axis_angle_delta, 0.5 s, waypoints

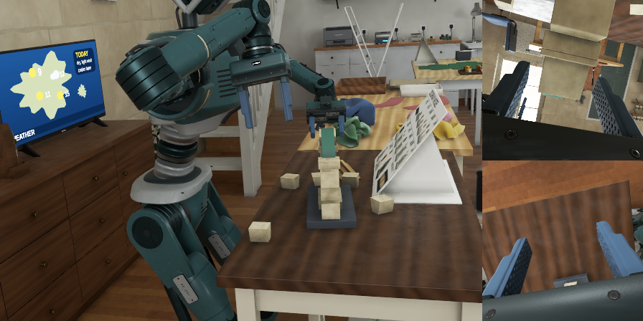R 285 -308 316, 16 -24 -96, -99 -1 -16, 69. L 343 145 184, 12 -90 -42, 99 13 0, 66. Base. Camera 522 -1350 522, -27 93 -26, 96 26 -7

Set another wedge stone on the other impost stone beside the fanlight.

right position: -3.9 10.8 -1.0; rotation: -0.91 0.39 -0.13 7.9
left position: -1.3 6.2 2.8; rotation: 0.69 -0.06 -0.72 16.8
base: 0.0 0.0 0.0
